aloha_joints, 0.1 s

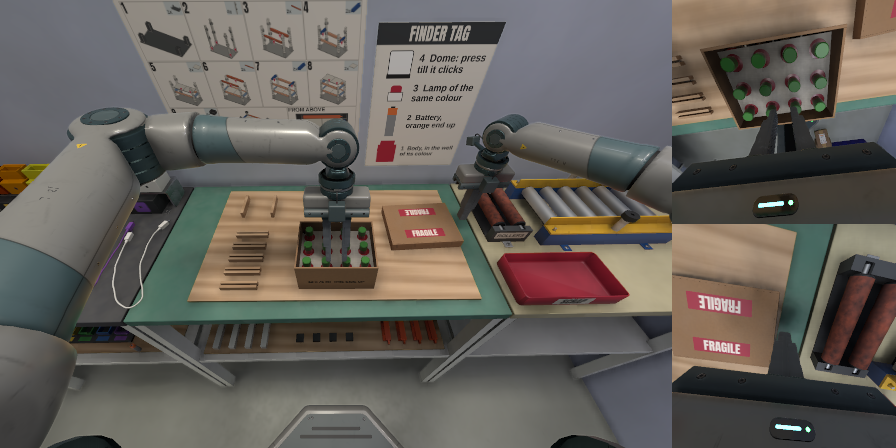R joints 85 49 -94 84 -93 81 -148, 669 -379 61, 0 0 -100, 6 -100 0, 0. L joints 89 17 -93 105 101 -88 87, 483 -2 120, -22 1 -98, 0 -100 -1, 25. Torso joints 689. Base. Head 0 48. Camera 135 -2 612, 67 0 -74, 0 -100 0
[1.553, 0.294, -1.627, 1.826, 1.757, -1.529, 1.526, 0.19, 1.482, 0.859, -1.647, 1.469, -1.618, 1.418, -2.590, 0.00, 0.689, 0.000, 0.000, 0.000, 0.000, 0.833]

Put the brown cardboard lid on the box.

[1.569, 0.279, -1.616, 1.798, 1.769, -1.542, 1.519, 0.25, 1.482, 0.859, -1.647, 1.469, -1.618, 1.418, -2.590, 0.00, 0.689, 0.000, 0.000, 0.000, 0.000, 0.833]
